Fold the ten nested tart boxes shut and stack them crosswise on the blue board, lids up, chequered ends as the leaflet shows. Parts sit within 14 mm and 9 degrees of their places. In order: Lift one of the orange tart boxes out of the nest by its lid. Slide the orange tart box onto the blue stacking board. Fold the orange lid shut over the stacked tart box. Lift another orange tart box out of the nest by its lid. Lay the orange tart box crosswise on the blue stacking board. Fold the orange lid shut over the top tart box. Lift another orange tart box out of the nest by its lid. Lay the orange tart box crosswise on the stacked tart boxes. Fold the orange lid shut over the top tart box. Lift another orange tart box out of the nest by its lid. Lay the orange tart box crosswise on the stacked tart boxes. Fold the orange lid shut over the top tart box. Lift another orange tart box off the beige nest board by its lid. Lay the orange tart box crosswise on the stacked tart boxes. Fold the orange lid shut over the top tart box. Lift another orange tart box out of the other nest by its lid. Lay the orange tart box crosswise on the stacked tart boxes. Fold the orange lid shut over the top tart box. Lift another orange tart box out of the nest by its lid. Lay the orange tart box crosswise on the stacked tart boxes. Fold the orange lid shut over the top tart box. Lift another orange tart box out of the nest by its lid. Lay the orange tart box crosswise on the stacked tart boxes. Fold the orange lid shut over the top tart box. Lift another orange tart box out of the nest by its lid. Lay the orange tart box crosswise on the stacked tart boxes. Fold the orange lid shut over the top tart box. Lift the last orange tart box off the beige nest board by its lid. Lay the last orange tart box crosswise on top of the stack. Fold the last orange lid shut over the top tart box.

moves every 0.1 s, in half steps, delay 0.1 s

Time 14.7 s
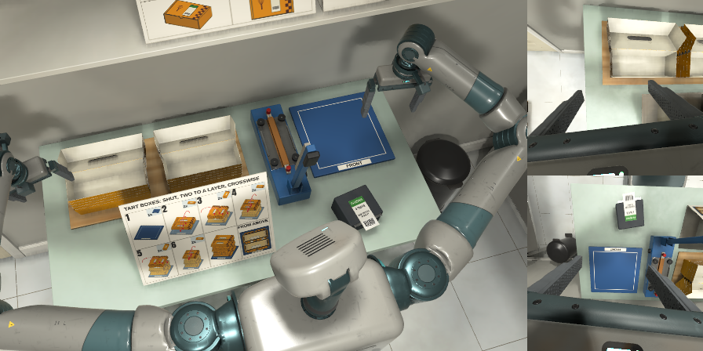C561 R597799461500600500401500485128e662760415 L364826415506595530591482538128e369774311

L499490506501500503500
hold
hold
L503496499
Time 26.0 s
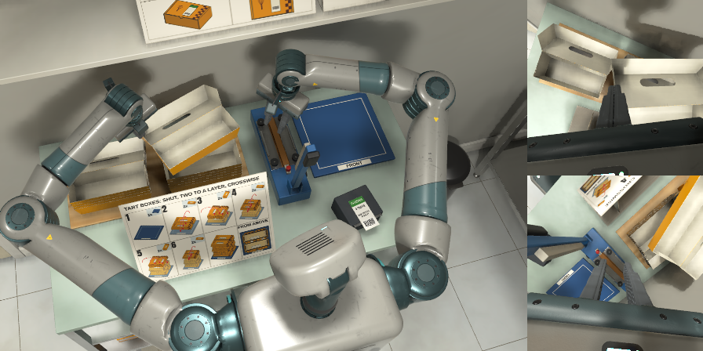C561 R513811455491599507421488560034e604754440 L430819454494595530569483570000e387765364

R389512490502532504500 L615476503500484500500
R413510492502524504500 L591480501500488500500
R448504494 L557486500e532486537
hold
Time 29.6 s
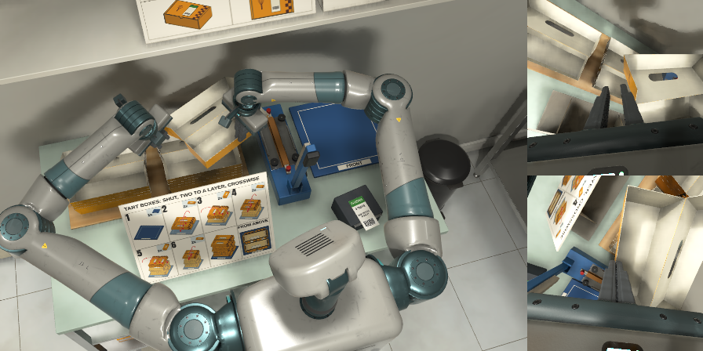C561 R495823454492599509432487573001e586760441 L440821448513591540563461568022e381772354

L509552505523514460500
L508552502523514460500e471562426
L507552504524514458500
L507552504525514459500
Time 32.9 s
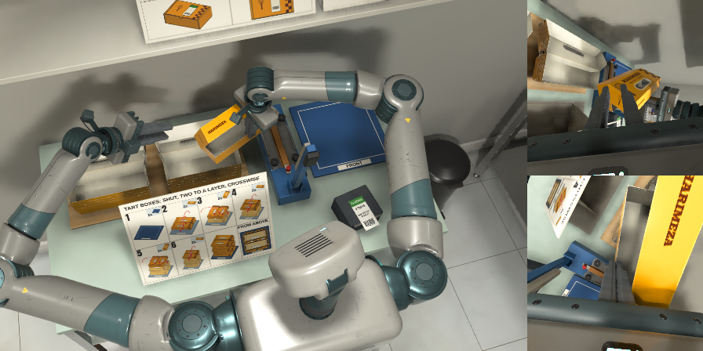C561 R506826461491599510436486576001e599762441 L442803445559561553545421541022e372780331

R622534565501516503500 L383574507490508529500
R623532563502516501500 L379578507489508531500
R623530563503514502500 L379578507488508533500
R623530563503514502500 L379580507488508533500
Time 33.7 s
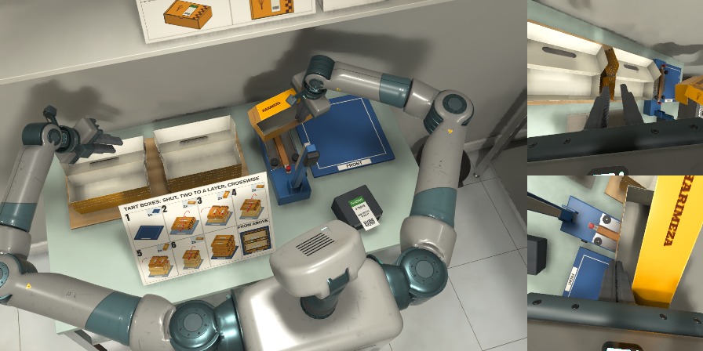C561 R545837482490599513450484585001e630770435 L402828448540582541571444543022e374782336

R618542564502516501500 L378576509492508535500
R616550563502516501500 L377576511492508535500
R611558563502516501500 L377576511493506533500
R605570562500516500500 L377574511493506533500
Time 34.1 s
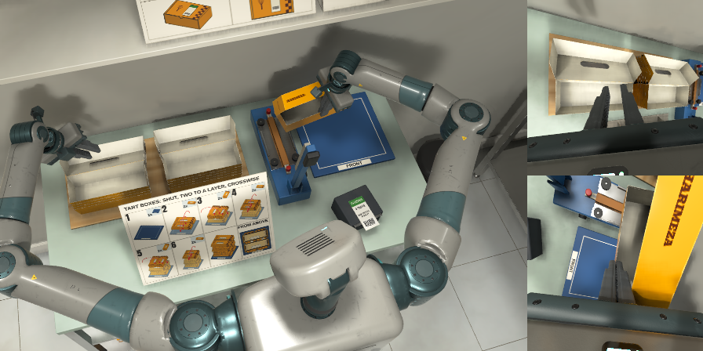C561 R563845493491599514458483589001e639774432 L382841450527590535582460541022e376783342

R594582560501518498500 L379574510495506534500
R585594557499518497500 L382570509495508534500
R572604552499518497500 L399560507496506528500e525512553
R557608546498516495500 L423546507496504523500
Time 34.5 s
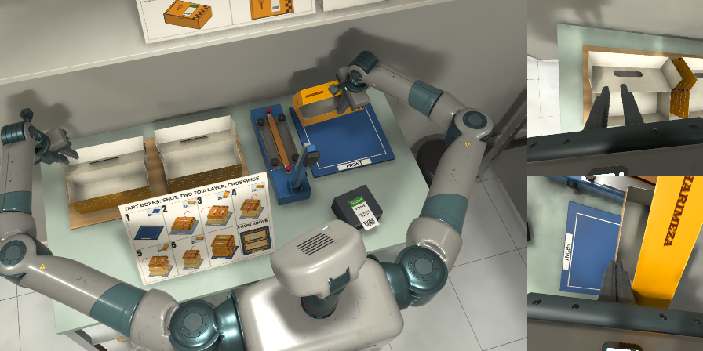C561 R578858503492599514467484593001e640782431 L363853451513594531589475538022e379786349

R542598535498512495500 L451526505498502515500
R526578524500510496500
R514548512
R506522506 L498498496
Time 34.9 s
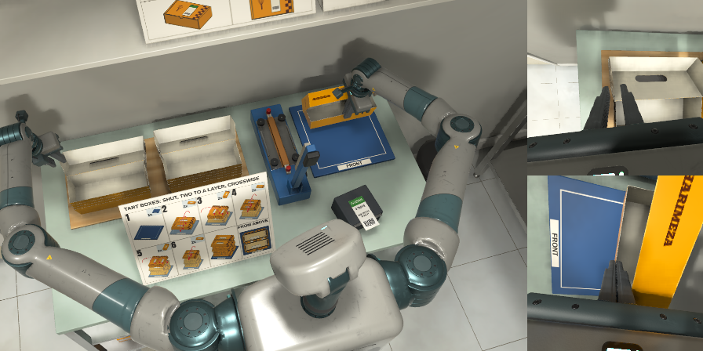C561 R585874509496599513473486595001e636788432 L355858453506595529591483537022e381787352

hold
hold
R501498498500500500500 L503498499
hold
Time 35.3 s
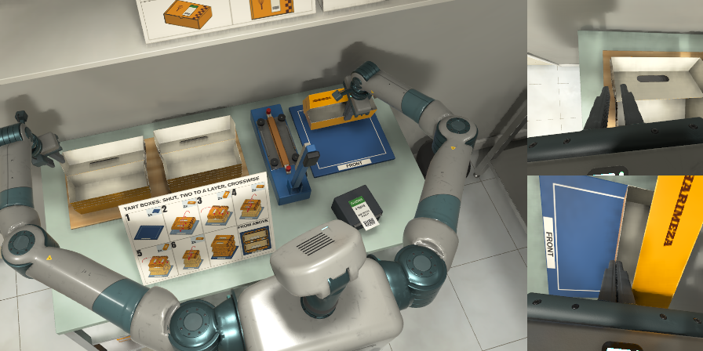C561 R585876510496599514474486595001e636789432 L355858452506595530591483537022e381787352

hold
hold
hold
R502494497
hold
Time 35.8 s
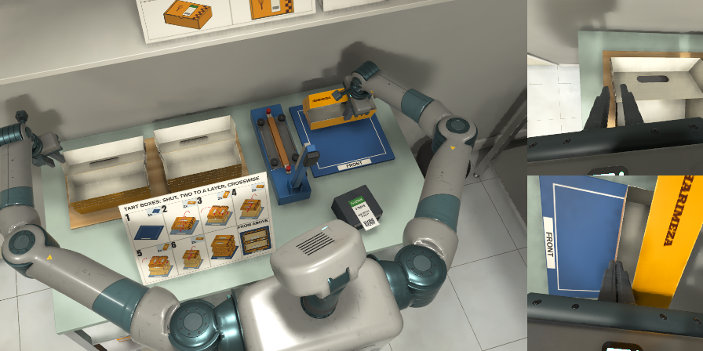C561 R585876510496599513474486596001e636789432 L355858452505595530591483537022e381787352

hold
hold
hold
R500520500502500501500 L500514504498500499500
R498540503 L499530511
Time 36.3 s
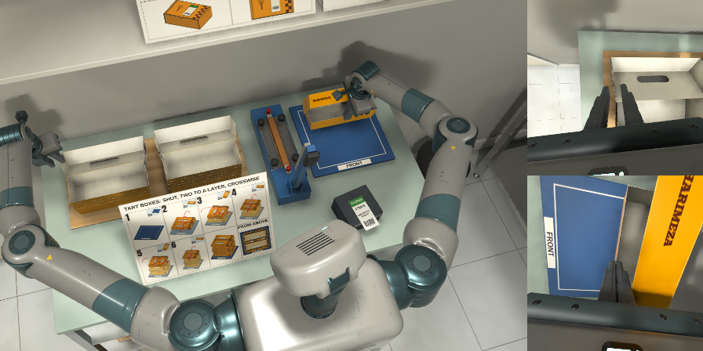C561 R585876510496599514474486596001e636789432 L354859453506595529591483537022e381787353

R497552505502498501500 L500540512497500498500
R499548506 L500536512
R502532501 L502524505
R501514498503500499513 L503510499500500500478
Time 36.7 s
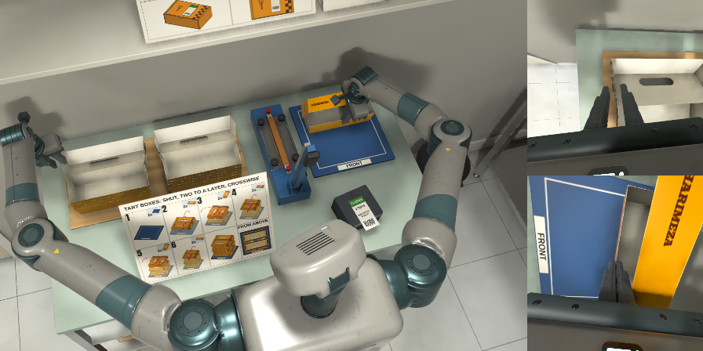C561 R585884511496599514473485595001e633793432 L354865455507596528591483537022e384790358

R502502492
R502500488e500496500
R504500489
R504496493502500501500
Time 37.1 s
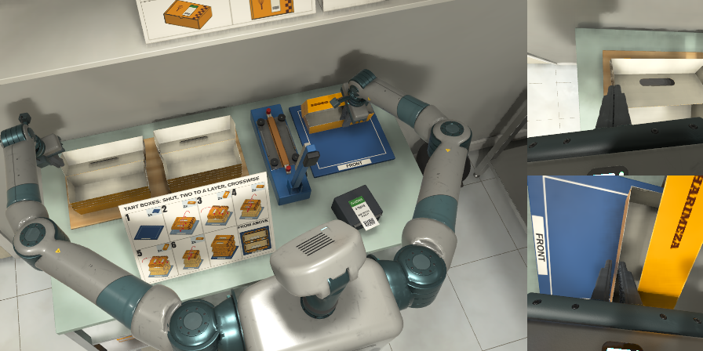C561 R585885510496599515473485595014e634793432 L354865455506596528591483537000e384790358

R503488495507500504500
R503474495516500504500 L503496499502500497500
R502456488527500509500 L502494497503500495500
R498434478535500511500 L502490497504500493500
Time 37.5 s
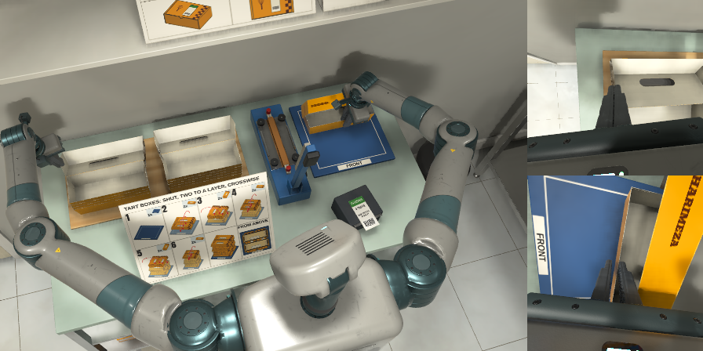C561 R585882510494597522474477594014e640791430 L354866455507596528591482537000e384790358

R496410470535500511500 L502486497502500492500
R493388468531500511500 L502486497502500492500
R491374483521500507500 L501488498
R492374507
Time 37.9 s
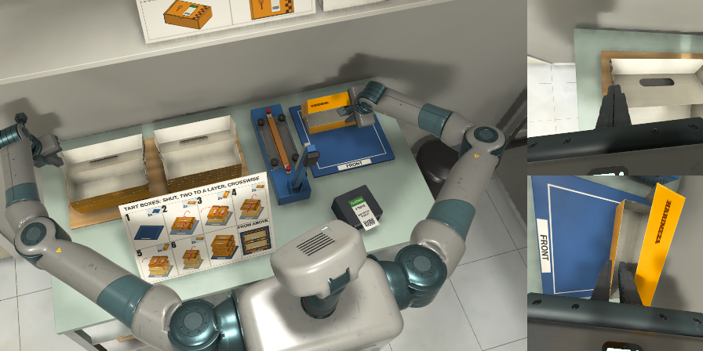C561 R584866505489591539476459588014e653785423 L354864455511595529590478537000e385790359

R484400548
R476436587e433474545 L502496497
R468468613
R467488619
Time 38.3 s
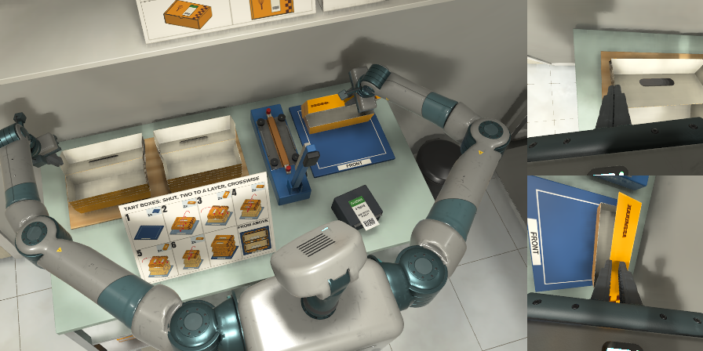C561 R581853517488591540476458588014e647780427 L354864455511595529590478537000e385790359

R472506602
R481520574
R494528527
R506530485
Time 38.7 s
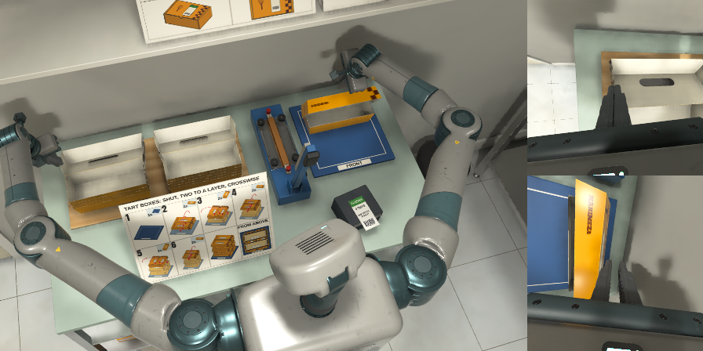C561 R577855530488591540476459588014e634782434 L354864455511595529590478537000e385790358

R517534454
R519538442
R517546441 L504494498499500497500
R517554445 L504496498
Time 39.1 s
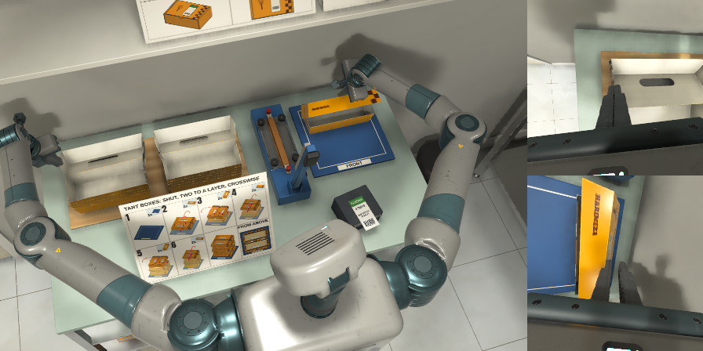C561 R579861523489591541476458587014e641784430 L354864455511595529590478537000e385790359

R513562452
R511564460 L504496498501500498500
R508560470
R506554481
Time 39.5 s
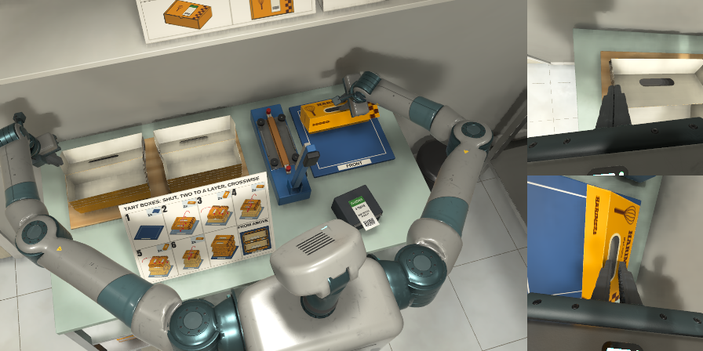C561 R581872517489591541476458587014e645789427 L354864455512595529590478537000e385790359

R502544488
R502536492
R502522497
R502510497
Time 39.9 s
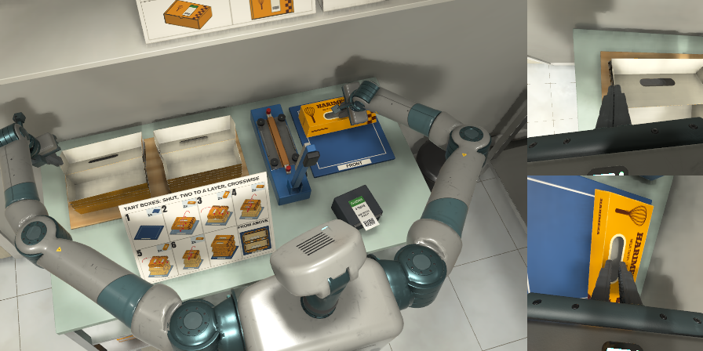C561 R581878515489591541476458587014e644792427 L354864455512595529590477537000e385790359

R505490491
R506474485
R507454479
R506442473e520468493
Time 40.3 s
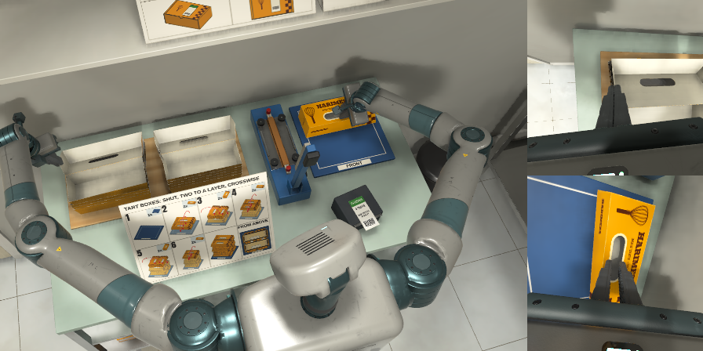C561 R582875514489591541476458587014e646791426 L354864455512595529590477537000e385790359

R508442474 L505492496499500506500
R507452479 L505490496499500511500
R503470486 L505490498499500511500
L504492498498500508500
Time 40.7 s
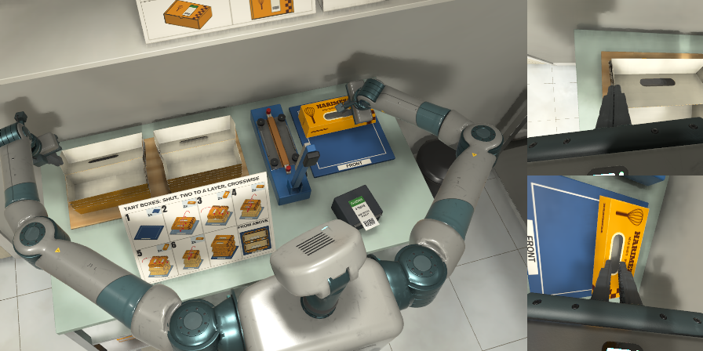C561 R582867510489591541476457587014e650786425 L354863455508595529591481537000e384789358

R502494497 L503496499497500505500
L504496498497500505500
L504498498499500506500
L504496498499500506500
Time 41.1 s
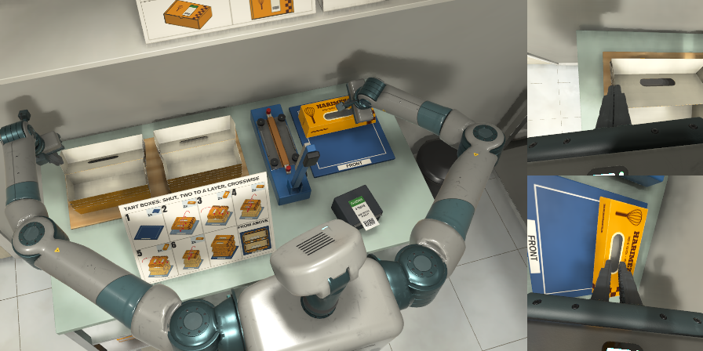C561 R583867510489591541476458587014e650786425 L354863455505596527592485537000e384789358

L504496498499500506500
hold
L502488497501500498500
L502478497502500492500
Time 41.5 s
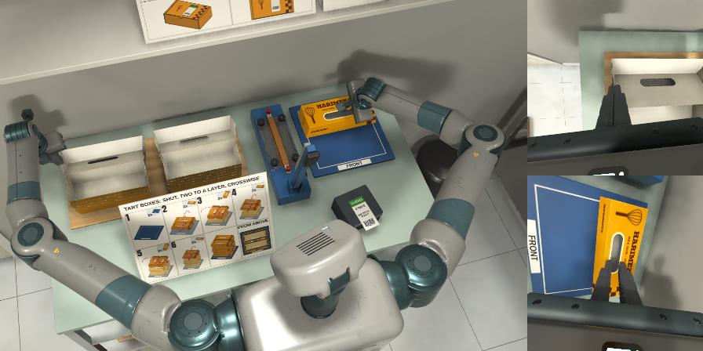C561 R583867510489591541476458587014e650786425 L354862455502596527592487537000e384788357

L504460498503500490500
L505448498503500490500
L507448499
L510458499
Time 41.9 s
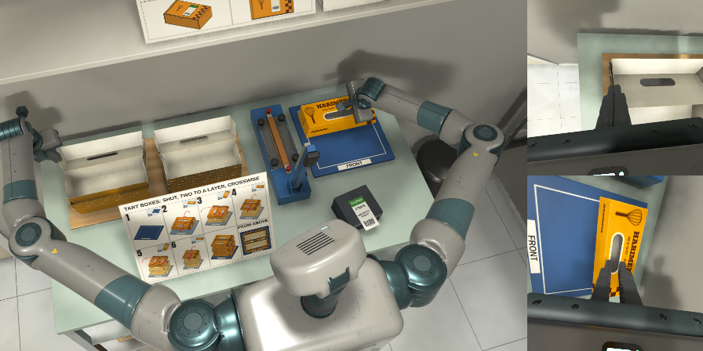C561 R583867510489591541476458587014e650786425 L355856455507596528591482537000e383786357

L508476498
hold
hold
hold
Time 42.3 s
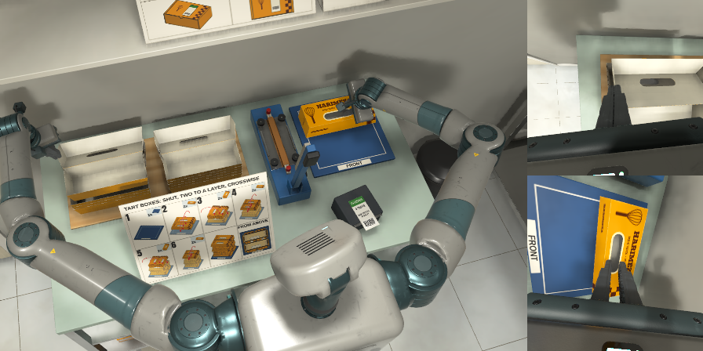C561 R583867510489591541476458587014e650786425 L355853455507596528591482537000e383785357

R488484484498498499520 L506472497
R475466472498494499500 L513446494499498497500e500472500
R453444453497490498500 L534418485500492496500
R441428439494488499500 L559404476498488495500
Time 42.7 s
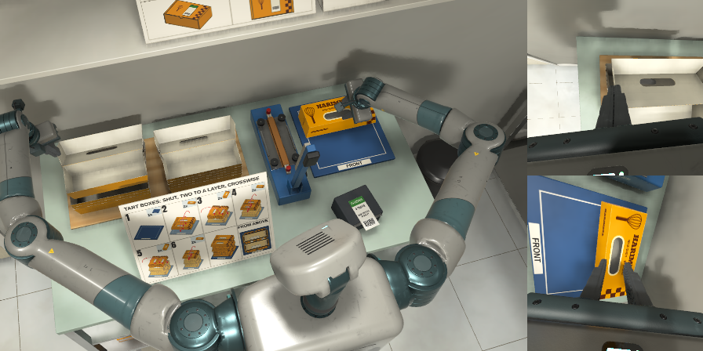C561 R579863507488591540473459587034e650784425 L357847455508596528590481539000e382782355

R429416427490486497500 L587404476498484495500
R424412423490484497500 L608414481498482495500
R423410422490482497500 L623430489498480495500
R424410423490482497500 L633440497498480496500e497474501
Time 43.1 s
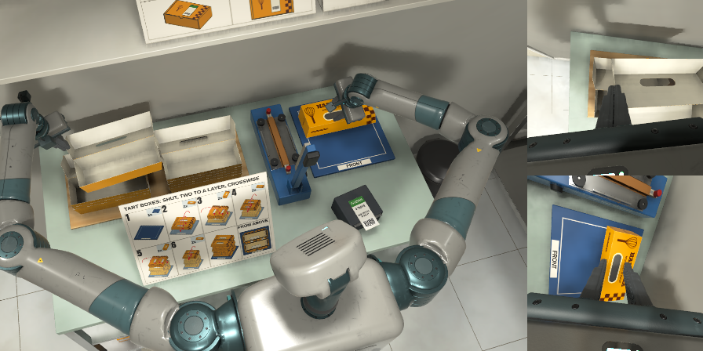C561 R567849495486593534466463586034e648778426 L372833452507595529586479547000e378776348

R425410421489484496500 L640450504498482499500e508476514
R425410421489484496500 L644458506498484499500e514478528
R425410421490484494500e451448525 L643466507498484499500e519480539
R421410421491482495500e441444526 L642468509500484500500
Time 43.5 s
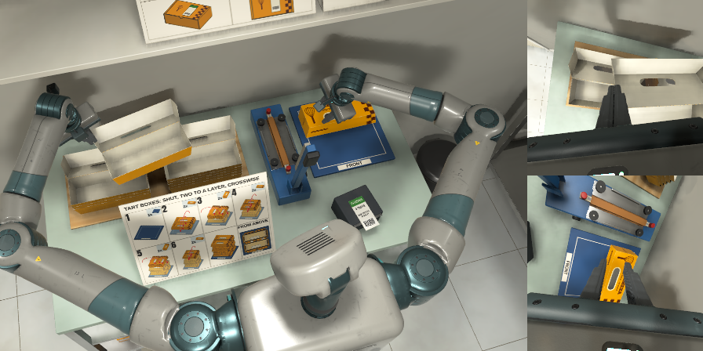C561 R555835483486595528457469585034e643770430 L394826453504596529580480556000e379772350

R417412423491482495500 L641468511499482502500
R413416426490482494500 L644470510499484502500
R407422429490482494500 L643472512499484502500
R400430434490482494500 L643472512499484502500
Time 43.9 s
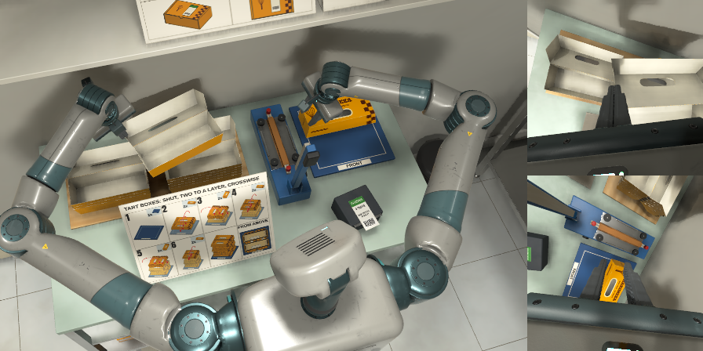C561 R541822471487597522448474581034e632761434 L417822456500596528575481564000e384769359

R389440440490482494500 L642472514499484502500e556476580
R384450446490482494500 L643472512499484502500
R377462453490482494500e371468525 L641474511501484503500
R378474460492482493500 L636474511501484503500
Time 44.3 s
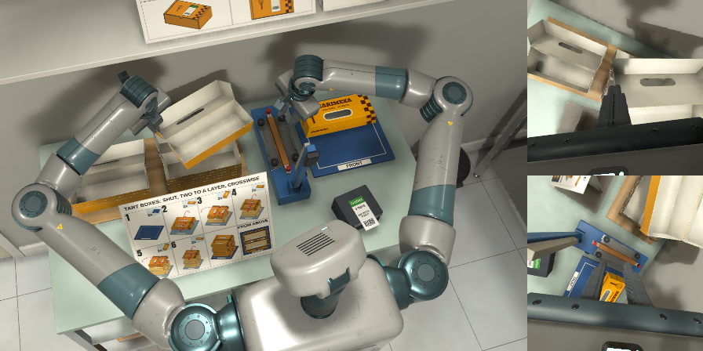C561 R523813462488598515439481577034e614755438 L440818458495596528569483571000e393765371

R393486469494486494500 L617480509502486501500
R416496478496488495500 L593484507500490500500
R450498488 L558488503500494500500
R474500492
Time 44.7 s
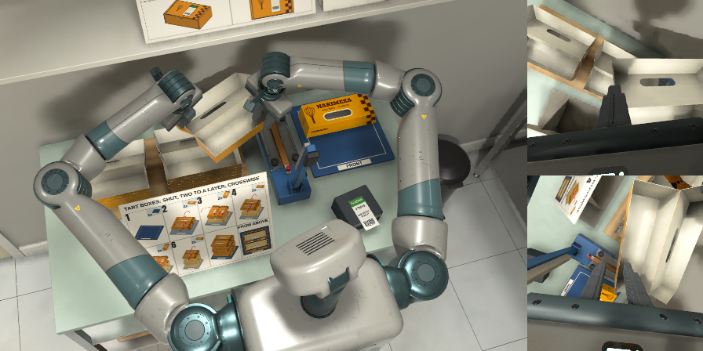C561 R507812459491599511433486573034e598752440 L456815460493596528564483575000e402762381

hold
hold
hold
R502498497
R501506498
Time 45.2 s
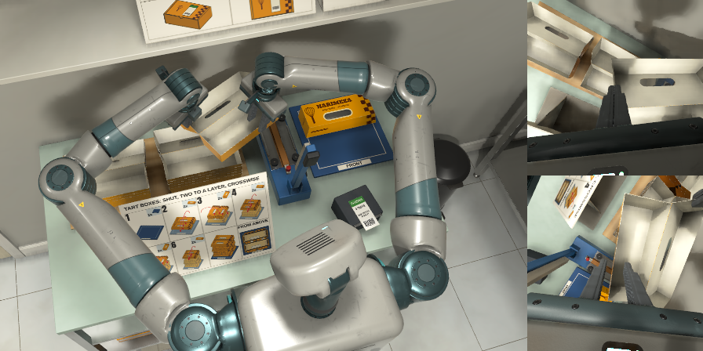C561 R506812458490599511433486572034e597753440 L457815460492596527564484575000e403762382

R501518498497500501500
R500534500 L501498498
R497544501
R497546501
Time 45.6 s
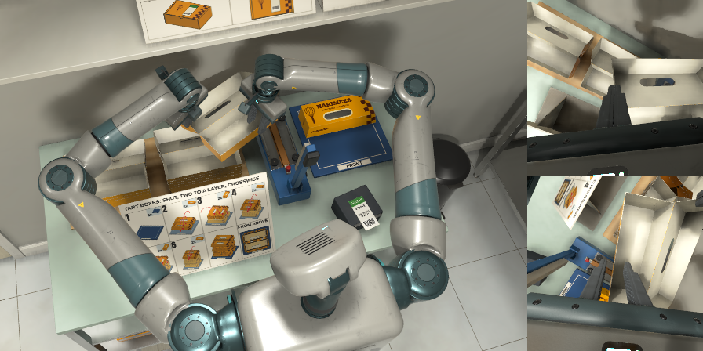C561 R506816459490599510433486573034e597755441 L457815460492596527564484575000e403762382

R497542501
R497532501
hold
hold
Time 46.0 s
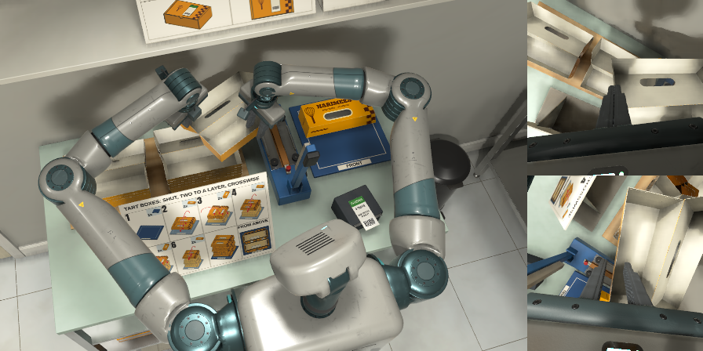C561 R505823459490599509433486573034e596759441 L457815460492596527564484575000e403762382

hold
hold
R504498498500500500466 L503498499
hold
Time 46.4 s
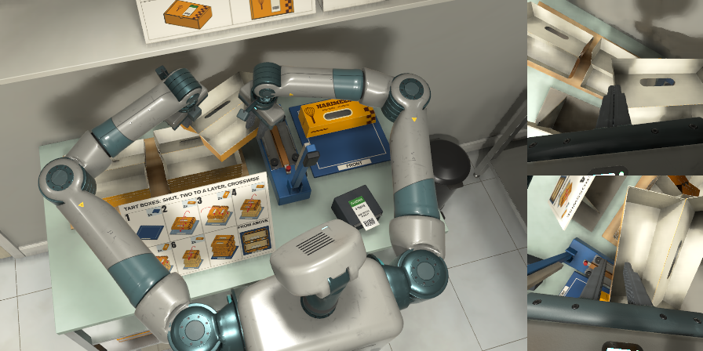C561 R505823459490599510433486573019e596759441 L457815460492596527564484575000e403762382

hold
hold
L501496498502498501522
hold
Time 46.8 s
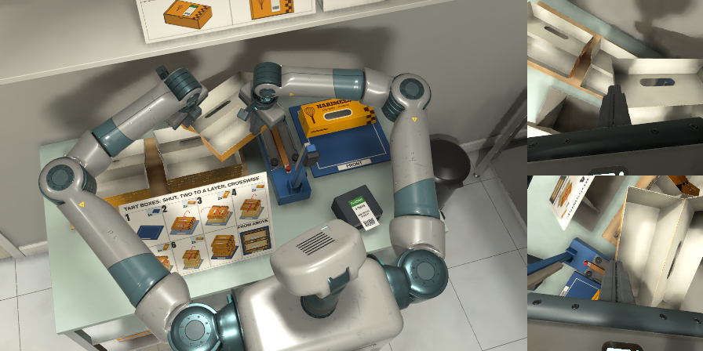C561 R505823459490599510433486573001e597759441 L457815460492596527564484575008e403762382

hold
L502498497500500500500
L500490491
L497472480498500499500
L485470466500500496500
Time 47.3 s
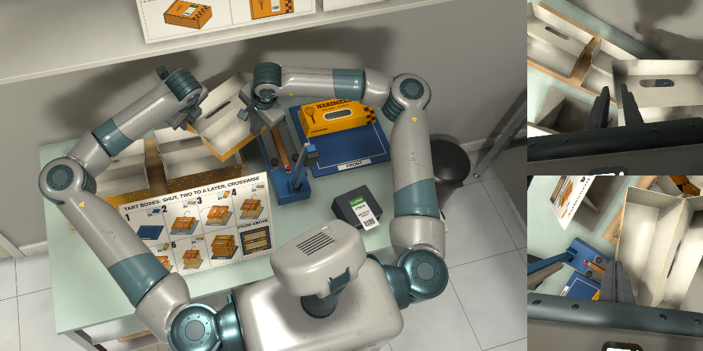C561 R505823459490599509433487573001e596759441 L457814460492596528563483576022e402762381

L463488451505502491500
L456516452510506483500e426532424
L468540468516510472500
L486550485520512465500
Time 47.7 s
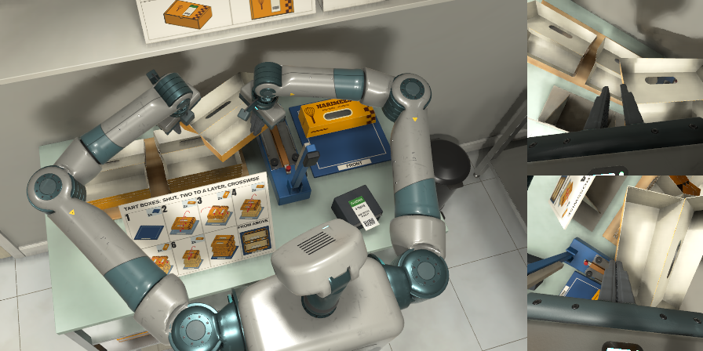C561 R506823459490599509433486573001e596759441 L452813454498595531564477574022e393765371

L501554498522514462500
L507554504524514461500
L509554505524514461500
L508554502524514461500
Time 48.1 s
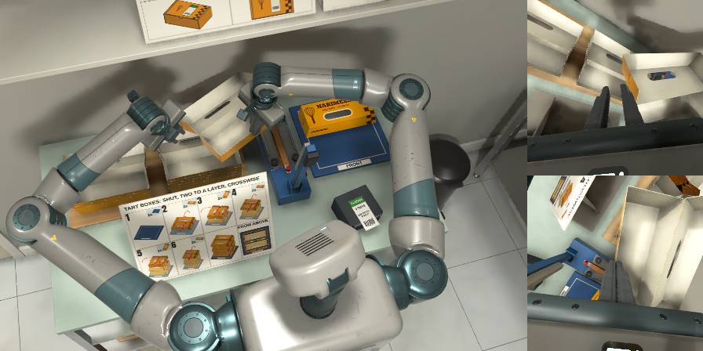C561 R505823459490599509433487573001e596759441 L451822453520589541562456565022e384777359

L508552502525514459500
L508552502525514459500
L509550505525514459500
L518550513524512461500
